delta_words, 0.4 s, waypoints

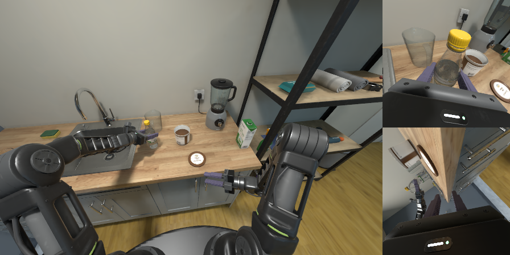R 86 667 343, -91 29 31, 14 90 -41, 35. L -251 569 596, 46 46 76, 86 0 -52, 61. Camera 698, 0 66 75, 100 0 0

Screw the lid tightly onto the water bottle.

R right 30 down 17 near 5 tipaway 16 cw 8 tipleft 4 L left 3 down 17 away 6 ccw 1 open 29
